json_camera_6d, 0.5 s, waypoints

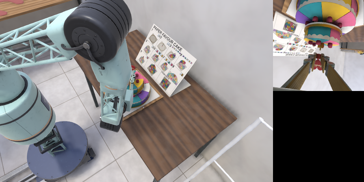R -40 -94 1026, 20 -67 71, -98 -16 13, 22. Base. Camera 971, 0 -60 -80
{"arm": {"position": [-0.040, -0.094, 1.026], "rotation": [-0.022, 0.727, 0.686, -0.979, -0.156, 0.134], "gripper": 0.022}, "base": [0.000, 0.000, 0.000]}

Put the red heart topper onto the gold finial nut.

{"arm": {"position": [-0.042, -0.094, 1.029], "rotation": [-0.026, 0.718, 0.695, -0.981, -0.151, 0.119], "gripper": 0.020}, "base": [-0.001, 0.000, 0.000]}
